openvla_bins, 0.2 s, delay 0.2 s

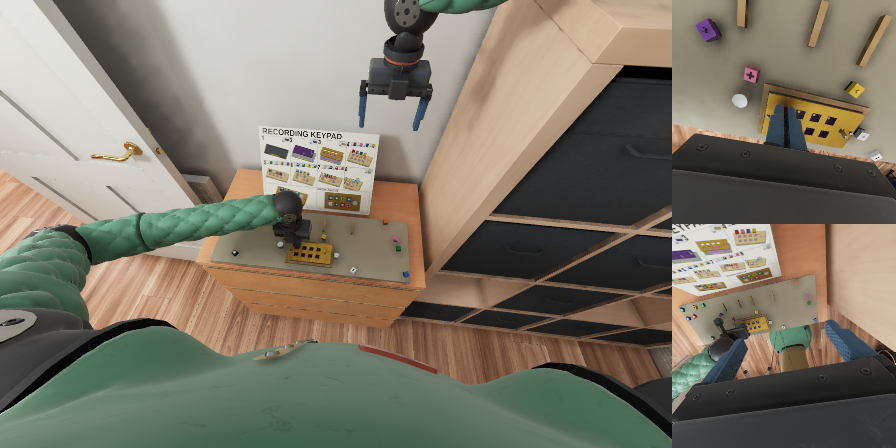R 119 -229 557, 0 55 84, 100 8 -5, 110. L -135 65 855, 0 55 84, 99 9 -6, 4. Camera 804, 0 -54 -84

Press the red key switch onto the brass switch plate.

128 128 128 128 128 128 255 127 128 128 128 128 128 0
